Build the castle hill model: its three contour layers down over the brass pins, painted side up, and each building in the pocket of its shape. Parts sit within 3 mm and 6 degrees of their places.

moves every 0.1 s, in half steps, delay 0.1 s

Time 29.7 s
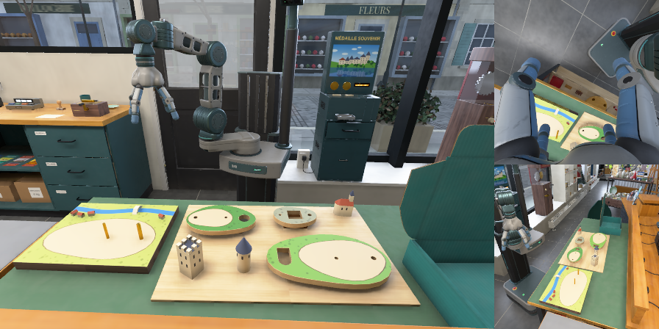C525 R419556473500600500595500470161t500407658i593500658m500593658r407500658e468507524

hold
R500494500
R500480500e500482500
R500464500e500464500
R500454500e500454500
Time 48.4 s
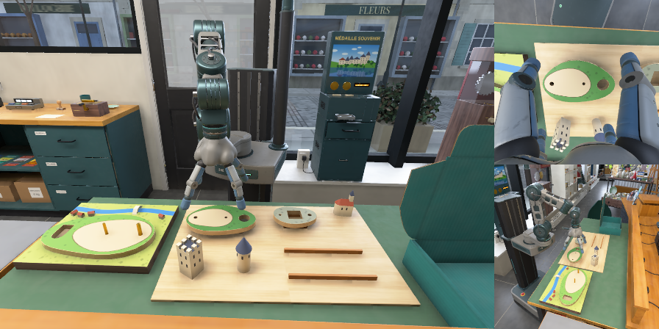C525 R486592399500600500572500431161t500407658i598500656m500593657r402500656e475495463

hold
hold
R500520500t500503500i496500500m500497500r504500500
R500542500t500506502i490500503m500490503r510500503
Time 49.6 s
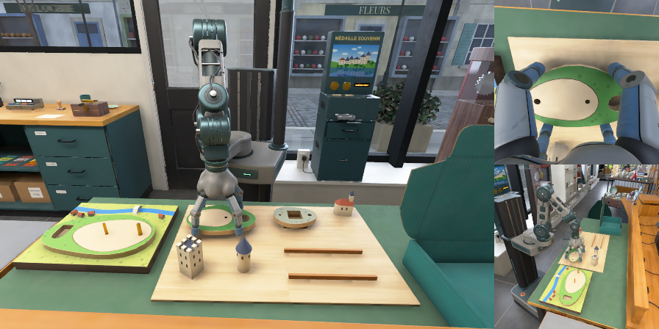C525 R486615399500600500572500431146t500418657i583500657m500582657r417500657e478496447

R500500500t500513505i475500505m500476505r526500505
Rt500525504i457500502m500458503r544500502
Rt500528503i455500501m500455501r544500501
hold
R500500500
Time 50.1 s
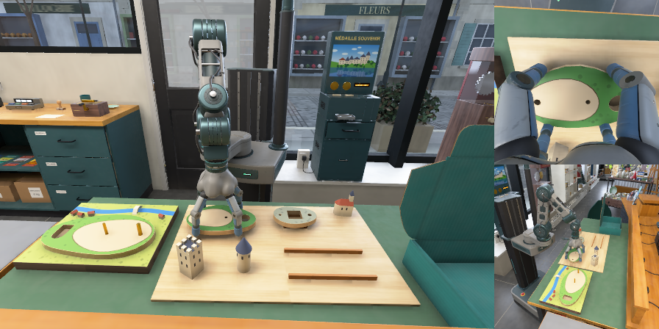C525 R486615399500600500572500431142t500419659i581500659m500580659r419500659e478496447

R500488500
R500474500
R500462500
R500460500
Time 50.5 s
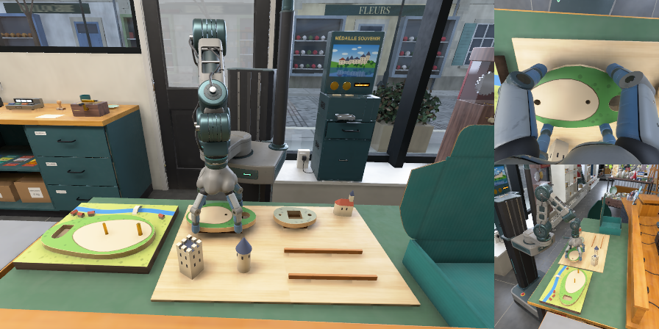C525 R486611399500600500572500431141t500419659i581500659m500580659r419500659e478496449

R500474500
hold
hold
hold
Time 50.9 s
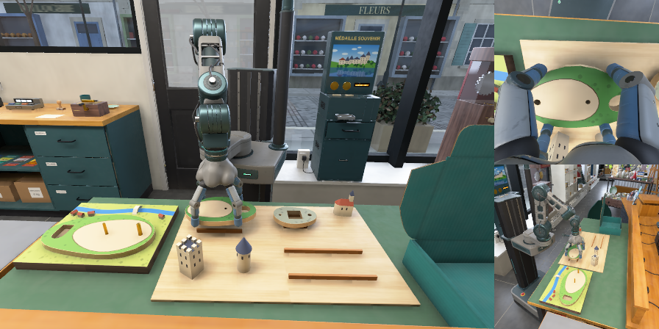C525 R486607399500600500572500431141t500419659i581500659m500580659r419500659e477495453

R496470499
R486444496500502500500
R463440491500520500500
R444452485500540500500
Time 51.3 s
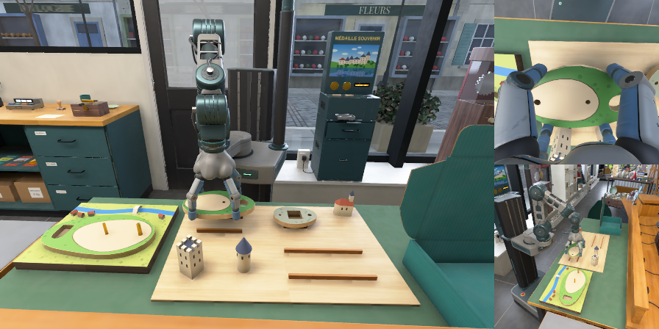C525 R484599398500600500571500429141t500419659i581500659m500580659r419500659e476495457

R441468481500560500500
R446482484500572500500
R451492486502578499500
R453494484500580500500e492500484
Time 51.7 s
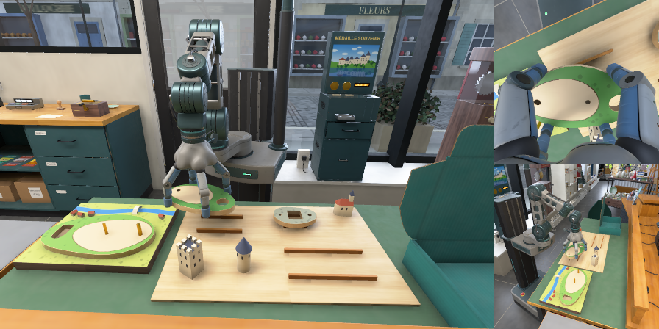C525 R470593395501600500525500403141t500419659i581500659m500580659r419500659e474495458

R451496486501580502500m501456500
R451498486501580502500
R453500486500578500500m501456500
R451500486498578501500m501456500
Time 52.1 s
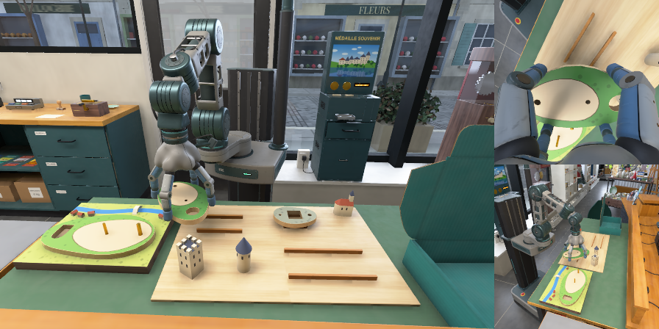C525 R462593392500600501473501404141t500419659i581500659m500580659r419500659e473495455

R449498487498580501500m501456500
R451498486500580500500m501456500
R453500484500578500500m502456500
R453500484501578502500m502456500
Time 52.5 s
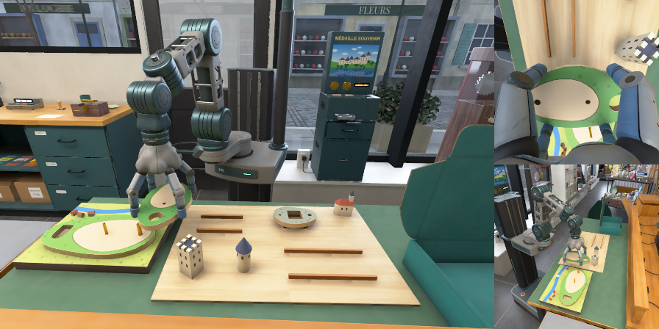C525 R451593389501600500424501435141t500419659i581500659m500580659r419500659e472495450

R451498486501580502500m502456500
R451498486498580501500m502455500
R451500486498580501500m502455500
R452500488500578500500m502455500
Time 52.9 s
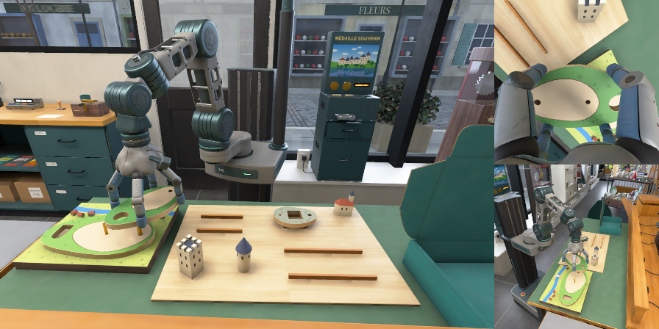C525 R441593386500600500401500489141t500419659i581500659m500580659r419500659e469497445

R453500486500578500500m502455500
R451502486499578503500m502455500
R449504485499576503500m502455500
R446506484500570500500m502455500
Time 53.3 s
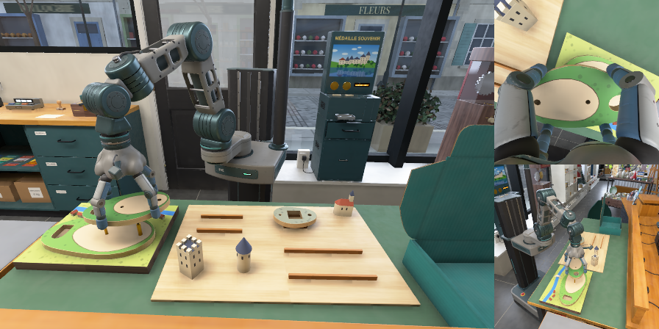C525 R430594383500600500411500546141t500419659i581500659m500580659r419500659e466499439

R451510486500548500500m502455500
R459512490498526501500m502455500
R472518492m502455500
R481524494m502455500
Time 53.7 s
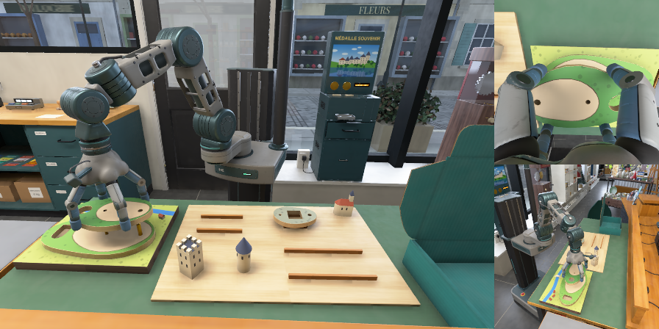C525 R420597380500600500430500571141t500419659i581500659m500580659r419500659e459503434

R491518497m502455500
Ri457500501m502455500
Rm503455500
Rm503455500
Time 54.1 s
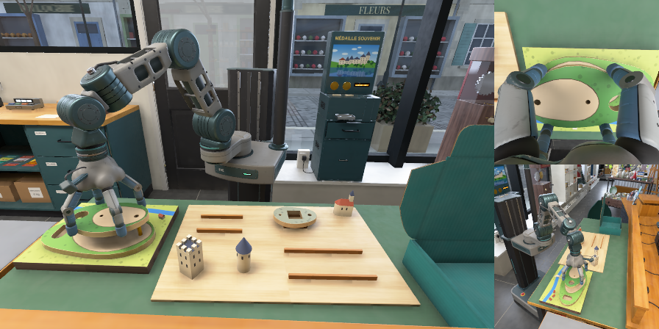C525 R419599380500600500430500571141t500419659i581500659m500580659r419500659e457503433

Rm503455500
Rm503455500
Rm503455500
Rm503455500
R500500500502502499500m503455500
R500504500m503455500
R502508499500500500500m503455500
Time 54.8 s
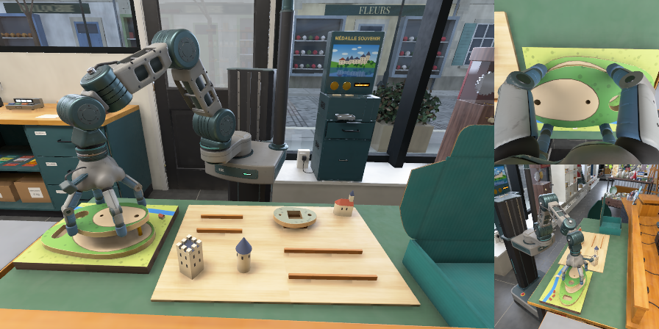C525 R419600380500600500430500572141t500419659i581500659m500580659r419500659e457504432

R500510500m503455500
R500512500m503455500
R500520500t501527502m503455500
R500528500t501527502m503455500
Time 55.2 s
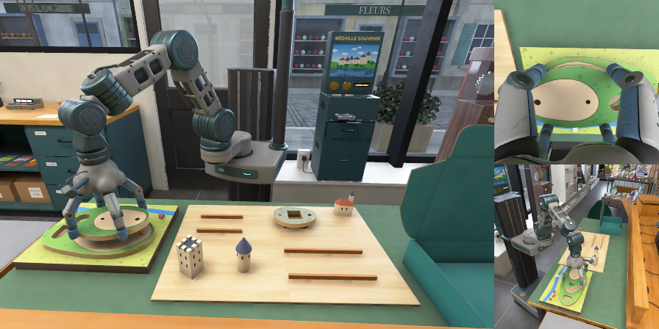C525 R419602379500600500430500571141t500419659i581500659m500580659r419500659e457504431

R501532502t501527502m503455500
R500530500t501527502m503455500
R500522500t501527502m503455500
R500514500i457501501m504455500
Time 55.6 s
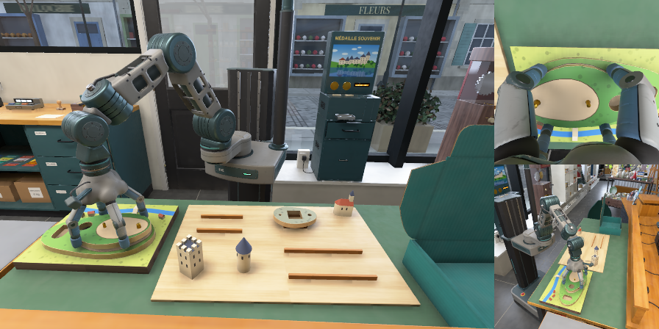C525 R419609379500600500430500571141t500420659i581500659m500580659r419500659e455506429

R500506500i457501501m504455500
Ri457501501m504454500r542501501
Ri457501501m504454500r542501501
Ri457501501m504454500r542501501
Rt501520502i468501502m503466502r532500502
Rt500507501i489500502m501489502r511500502
R500500500t500499500i501500500m500501500r499500500
Rt500497500i503500500m500503500r497500500
hold
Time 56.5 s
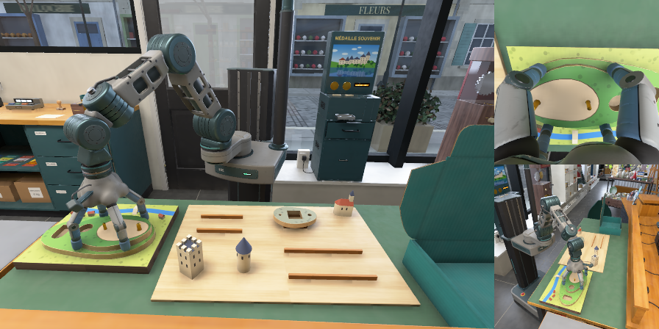C525 R419610379500600500430500571145t500418658i583500658m500582659r418500659e455506429

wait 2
Rm500500501
hold
R500494500
R504472501
R514446504
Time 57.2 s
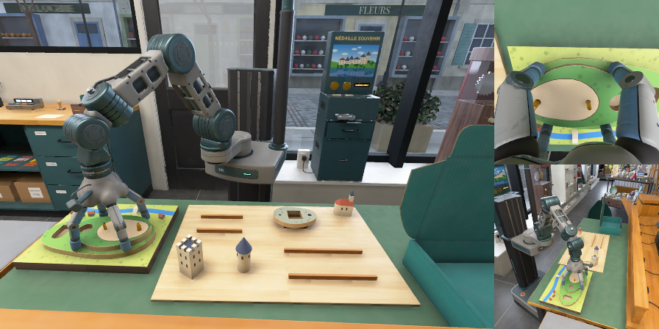C525 R419609379500600500430500571149t500416658i585500659m500584660r416500659e455506429

R548434512500494500500t500498500i501500500m500501499r499500500
R585436516500488500500t500503499i497500499m500501498r502500499
R612456520502472499500t500509499i491500499m500494498r508500499
R624478525502458499500m500493498
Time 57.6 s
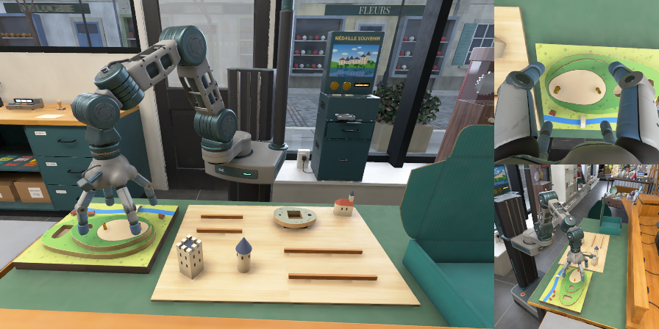C525 R429597381500600499427500568150t500415658i585500659m500584659r416500659e464500436

R626492526502448499500t500511499i490500499m500491499r509500499
R629496527502444499500t500511499i490500499m500490499r510500499e556486549
R631496527502442499500t500505500i490500500m500489500r510500500
R626496526501444497500t500505500i495500500m500495500r504500500
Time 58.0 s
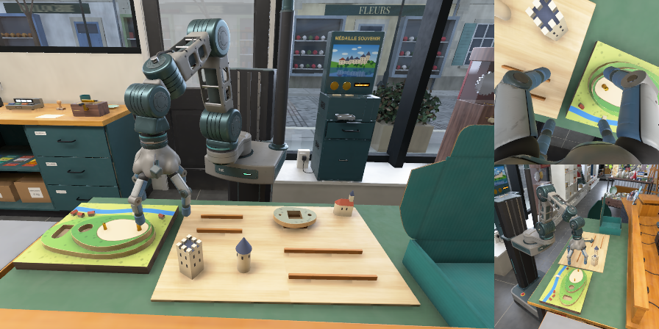C525 R459594387499600500406499534123t500431657i571500657m500573657r428500658e482495449

R628498525501444497500i496500500m500495500r504500500
R628498525502442499500t500506500i494500500m500495500r505500500
R628498525502442499500t500501500i498500500m500497500r502500500
R628498525501444497500m500499500r501500500
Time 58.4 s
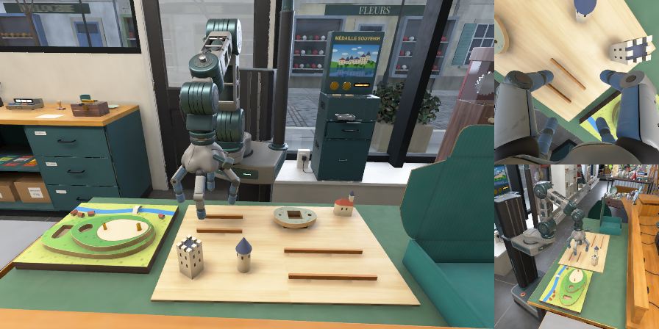C525 R486593393499600500400499492112t500435657i565500657m500566658r434500658e491495457

R626498526501444497500
R626496526499444498500
R629496527500444500500i501500500
R626496526502448499500
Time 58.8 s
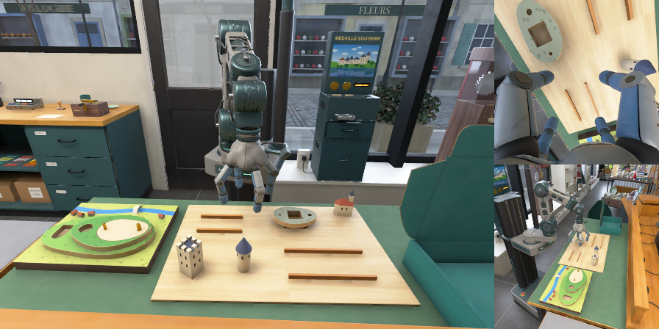C525 R513593398500600500412500452113t500434657i565500658m500566658r434500658e497495460

R615498523501462497500
R599498518499478498500
R572498514499490498500
R549498509
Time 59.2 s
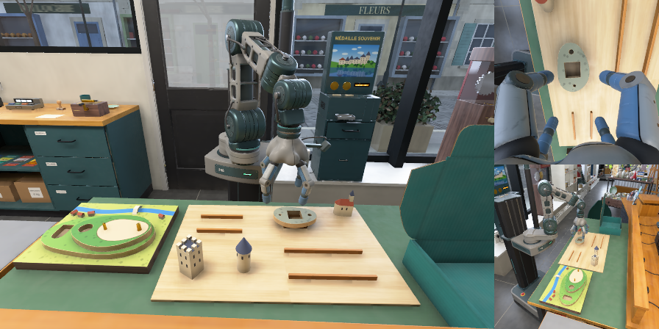C525 R536592403499600500427500432113t500434657i566500658m500566658r434500658e505495459

R525500505
hold
hold
hold
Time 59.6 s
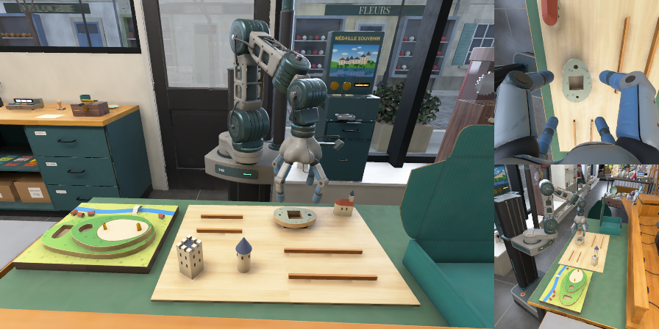C525 R541592404500600500427500432113t500434657i566500658m500566658r434500658e506495458

hold
hold
R498520501
R498542501
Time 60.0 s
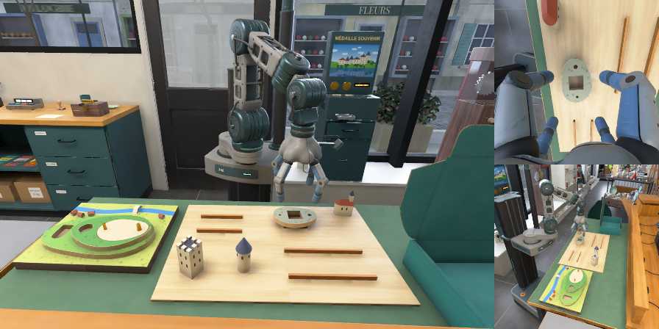C525 R541592404500600500427500432113t500434657i566500658m500566658r434500658e506495458

R498564501
R498576501500498500500
R499572503
R498560501t500507500i494500500m500494500r505500500
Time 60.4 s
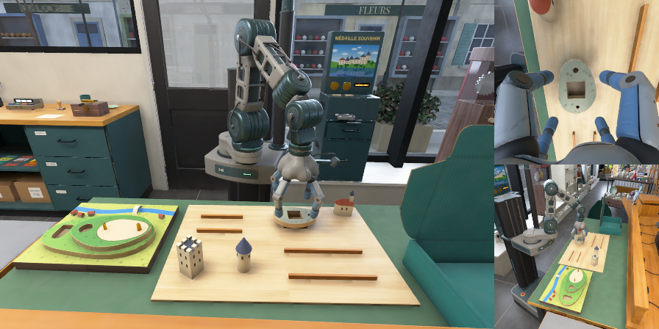C525 R541608404500600501427500431113t500434657i566500658m500566658r434500658e511496449

R498542501t500513500i488500500m500488500r511500500
R500528500i488500500m500488500r511500500
Rt500501500i495500500m500495500r505500500
R500504500t500508499i485500498m500486498r513500498
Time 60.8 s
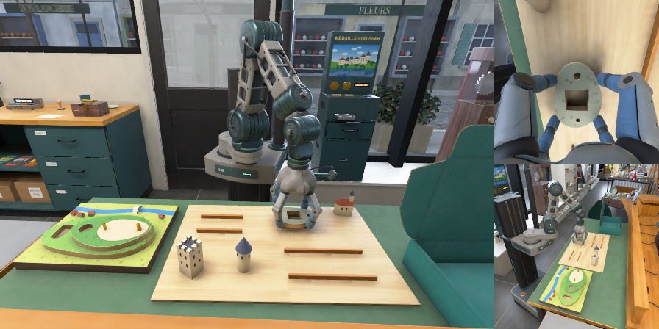C525 R540615404500600500427500431098t500443657i559500658m500559658r440500658e514497445

Rt500519496i469500494m500470494r530500494
Rt500528494i457500489m500458489r542500489
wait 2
R500488500i458500488
R500474500
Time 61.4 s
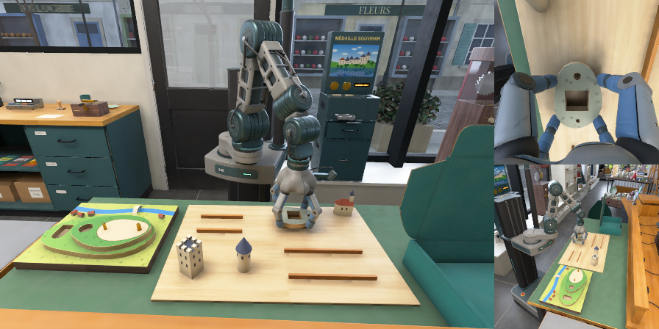C525 R540615404500600500427500431094t500444657i558500657m500557657r442500657e514497445

R500462500
R500460500
R500474500
hold
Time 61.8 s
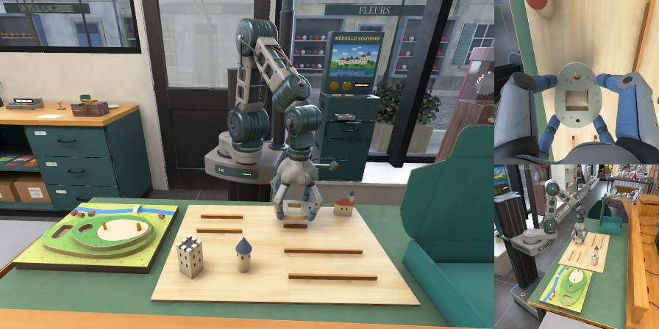C525 R541607404500600500427500431094t500444657i558500657m500557657r442500657e511495450

hold
R480484496
R453468490
R416470481
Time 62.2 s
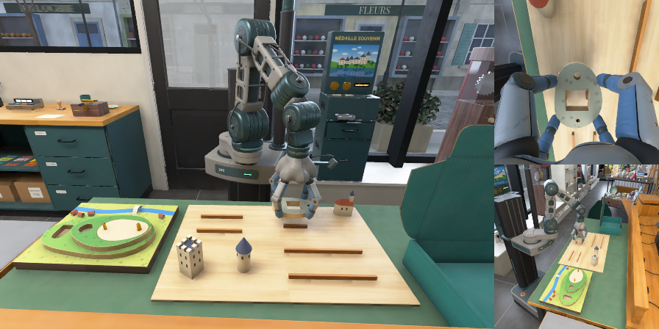C525 R538605403500600500427500431094t500444657i558500657m500557657r442500657e510495451

R389480475
R376488473
R371490473
R372494475
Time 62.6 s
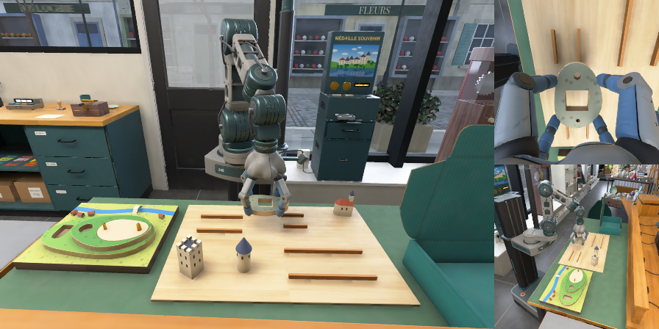C525 R511600398501600500428501431094t500444657i558500657m500557657r442500657e495495455

R371494473
R371494473
R371494473
R371492473
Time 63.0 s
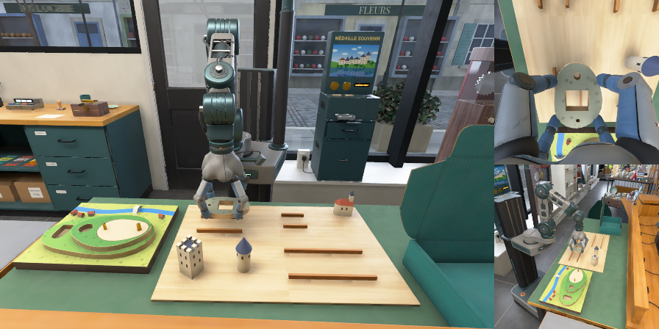C525 R483599392501600500428501431094t500444657i558500657m500557657r442500657e485495452

R371492473
R371494473m501460489
R371494473m501460489
R371494473m501460489
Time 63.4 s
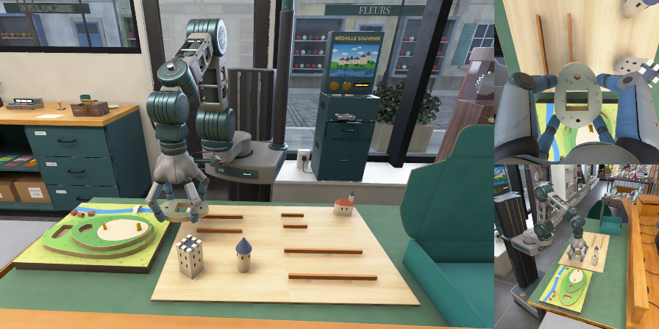C525 R459598387501600501428501431094t500444657i558500657m500557657r442500657e476496447

R373494472m501460489
R378498475m502460489
R389502477m502460489
R419508482m502460489
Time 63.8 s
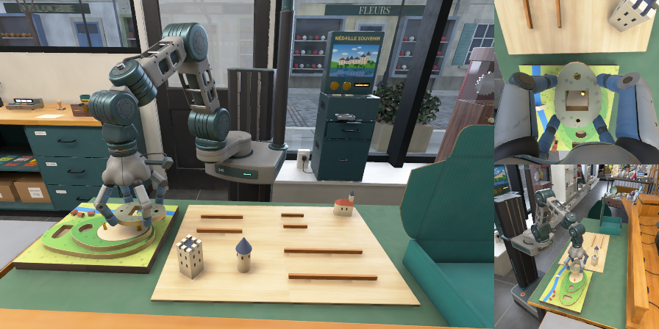C525 R433597381501600501428501431094t500444657i558500657m500557657r442500657e463499440

R453514490m502460489
R482510495m502460489
Rm502460489
Rm502460489
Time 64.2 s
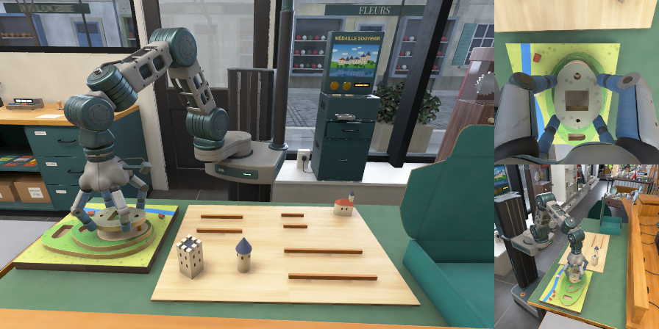C525 R424599380501600500428501431094t500444657i558500657m500557657r442500657e455502435

Rm502460489
Rm502460489
Rm502460489
Rm502460489
Rm502460489
Rm502460489
R501502497m502460489
R501506497m502460489
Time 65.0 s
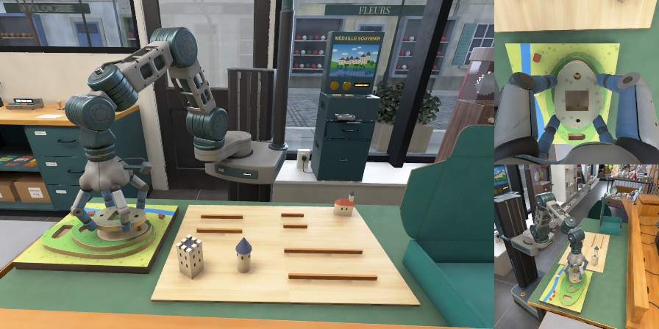C525 R424599380500600500427500431094t500444657i558500657m500557657r442500657e456502436

R501512497m502460489
R500516500m502460489
R501522502m503460489
R501526502m503460489
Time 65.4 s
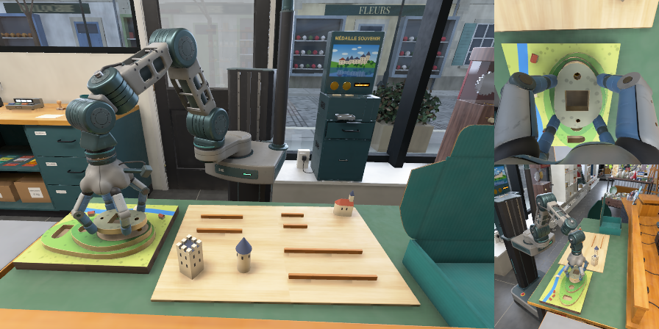C525 R424602379500600500427500431094t500444657i558500657m500557657r442500657e455503434

R500522500m503460489
R500514500m503460489
R500506500m503460489
Rm503460489
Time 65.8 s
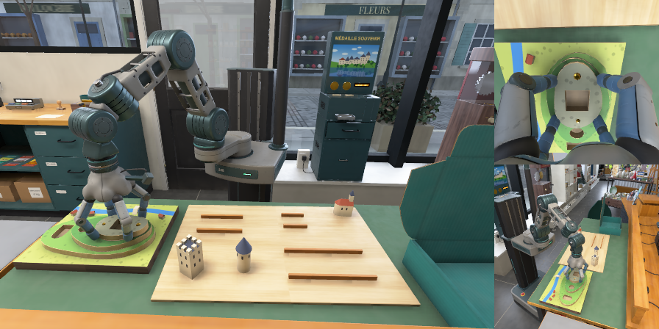C525 R424606379500600500427500431094t500444657i558500657m500557657r442500657e454504433

Rm503460489
Rm503460489
Rt500520497i468500493m502469493r531500494
Rt500507499i489500499m501489499r511500499
R500500500t500499500i501500500m500501500r499500500
Rt500497500i503500500m500503500r497500500
Rt500495500i505500500m500505500r495500500
Rt500492500i507500500m500507500r493500500
Rt500493501m500507500
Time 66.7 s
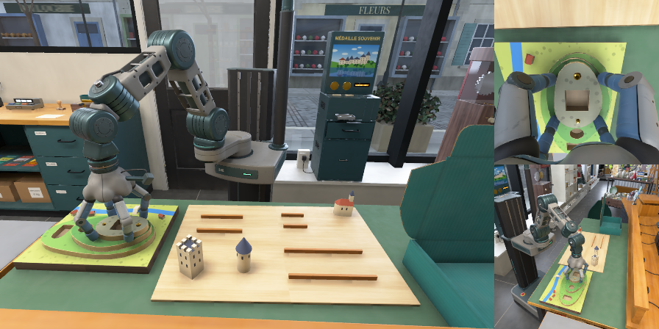C525 R424606379500600500427500431103t500440657i562500657m500561657r438500657e454504433

Rt500497501i502500500m500504500r498500500
Ri499500500m500501500
R500494500m500499500
R504472501
